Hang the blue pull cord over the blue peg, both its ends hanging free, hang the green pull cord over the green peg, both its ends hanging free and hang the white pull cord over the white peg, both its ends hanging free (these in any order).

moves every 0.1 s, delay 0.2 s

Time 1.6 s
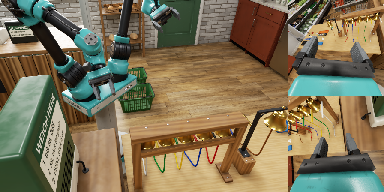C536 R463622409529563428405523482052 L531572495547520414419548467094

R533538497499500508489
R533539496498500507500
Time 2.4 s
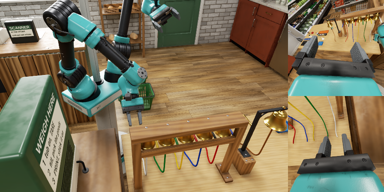C536 R491657404515564424402502482033 L531572495547520414419548467094

R509529474
R505522477
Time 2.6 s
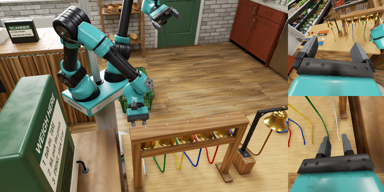C536 R495666398513563423401500483033 L531572495547520414419548467094

R502515482
R501508490
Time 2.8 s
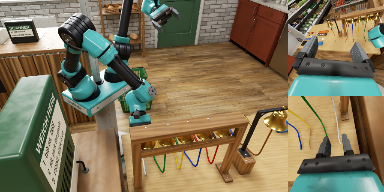C536 R496672393513562423401499483033 L531572495547519414419548467094

R500504496
hold
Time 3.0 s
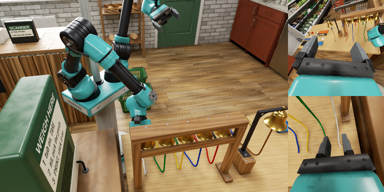C536 R497675389513562423401500483033 L531572495547519414419548467094

hold
R500500499500500500497
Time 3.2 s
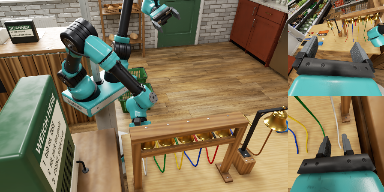C536 R497675389513562423401500483033 L531572495547519414419548467094

R501504493
R502510485
